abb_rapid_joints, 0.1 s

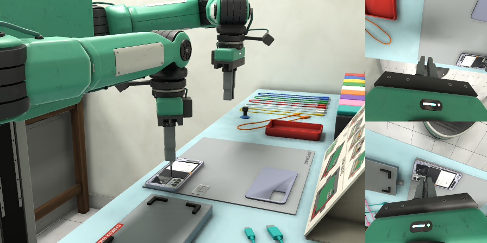R joints 85 33 -88 116 -95 90 55, 483 -85 61, 1 1 -100, -47 88 0, 8. L joints 100 47 -95 114 97 -90 66, 519 199 132, 0 0 -100, -1 -100 0, 8. Torso joints 536. Base. Camera 808 -786 337, -38 89 -26, 92 39 0
T_ROB_R: MoveAbsJ [85.1,33.3,-88.1,116.3,-94.7,90.5,54.9], vmax, fine, tool0;
T_ROB_R: g_MoveTo 8.4;
T_ROB_L: MoveAbsJ [99.9,47.0,-94.7,113.7,97.3,-89.9,65.8], vmax, fine, tool0;
T_ROB_L: g_MoveTo 8.3;
Set_torso [535.5];
Set_base [0.0,0.0,0.0];

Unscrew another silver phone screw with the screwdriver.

T_ROB_R: MoveAbsJ [85.0,33.2,-89.7,115.9,-95.1,89.5,24.2], vmax, fine, tool0;
T_ROB_R: g_MoveTo 0.0;
T_ROB_L: MoveAbsJ [100.0,46.9,-94.6,113.6,97.5,-90.0,65.7], vmax, fine, tool0;
T_ROB_L: g_MoveTo 9.2;
Set_torso [534.1];
